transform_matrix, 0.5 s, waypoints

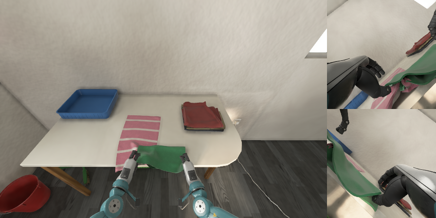R 417 -107 41, 71 13 -69, 69 12 72, 37, tips 15 21 124, 21 73 126, 4 73 125. L 412 139 78, 71 -13 -69, -68 12 -72, 38, tips 15 -20 124, 21 -73 125, 4 -73 125. Base. Head 0 42. Camera 113 0 711, 74 0 -67, 0 -100 0
right matrix: -0.170 0.685 0.708 0.417 0.985 0.115 0.125 -0.107 0.004 0.719 -0.695 0.041; gripper: 0.037; thumb: 0.015 0.021 0.124; index: 0.021 0.073 0.126; middle: 0.004 0.073 0.125
left matrix: -0.176 -0.684 0.708 0.412 -0.984 0.123 -0.126 0.139 -0.001 -0.719 -0.695 0.078; gripper: 0.038; thumb: 0.015 -0.020 0.124; index: 0.021 -0.073 0.125; middle: 0.004 -0.073 0.125
base: 0.000 0.000 0.000
head: 0.000 0.734

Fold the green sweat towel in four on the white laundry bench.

right matrix: -0.170 0.689 0.705 0.381 0.986 0.115 0.124 -0.110 0.004 0.716 -0.698 0.054; gripper: 0.041; thumb: 0.015 0.019 0.124; index: 0.021 0.076 0.125; middle: 0.004 0.076 0.125
left matrix: -0.175 -0.687 0.705 0.377 -0.984 0.123 -0.125 0.145 0.000 -0.716 -0.698 0.090; gripper: 0.042; thumb: 0.015 -0.018 0.124; index: 0.021 -0.076 0.125; middle: 0.004 -0.076 0.125
